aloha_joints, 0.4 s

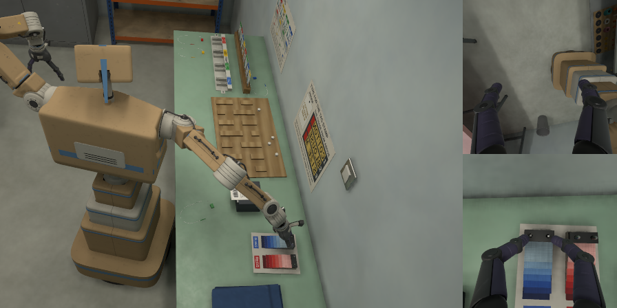R joints 72 138 -131 72 -11 15 -147, -167 -815 56, 10 -49 -87, -98 -18 0, 37, tips 0 -26 146, 0 27 147. L joints -9 131 19 124 -68 35 -128, 289 413 235, 0 0 -100, 0 -100 0, 126, tips 0 75 146, 0 -74 147. Torso joints 448. Base. Camera -938 -458 1528, 62 -2 -79, 16 -98 15
[-0.155, 2.291, 0.339, 2.158, -1.191, 0.615, -2.235, 1.00, 0.000, 0.075, 0.146, 0.000, -0.074, 0.147, 1.260, 2.402, -2.278, 1.250, -0.197, 0.266, -2.570, 0.29, 0.000, -0.026, 0.146, 0.000, 0.027, 0.147, 0.448, 0.000, 0.000, 0.000]

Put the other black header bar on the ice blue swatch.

[-0.156, 2.291, 0.339, 2.158, -1.190, 0.615, -2.235, 1.00, 0.000, 0.075, 0.146, 0.000, -0.074, 0.147, 1.279, 2.394, -2.295, 1.238, -0.193, 0.260, -2.574, 0.18, 0.000, -0.023, 0.145, 0.000, 0.020, 0.145, 0.448, 0.000, 0.000, 0.000]
